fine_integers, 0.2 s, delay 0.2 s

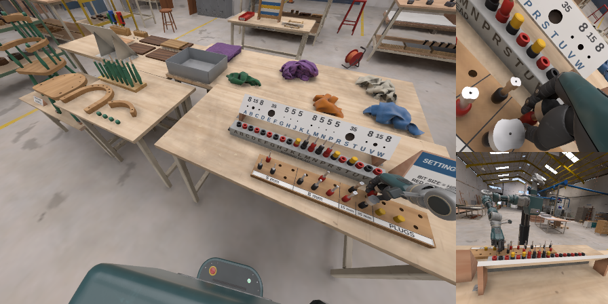R 473 -455 53, 1 -1 -100, 100 4 1, 11, tips 15 31 124, 24 57 126, 6 58 125, -10 41 58, -21 41 52. Base. Camera 126 10 613, 60 14 -79, 22 -98 0
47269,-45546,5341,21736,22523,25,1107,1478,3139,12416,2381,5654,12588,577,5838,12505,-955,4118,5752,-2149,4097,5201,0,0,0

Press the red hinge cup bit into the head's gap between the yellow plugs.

50052,-42709,10516,22331,21933,45,0,1685,5238,11715,2171,4367,12090,579,4939,12105,-1057,4206,5587,-2127,4122,5124,-4,-4,-5
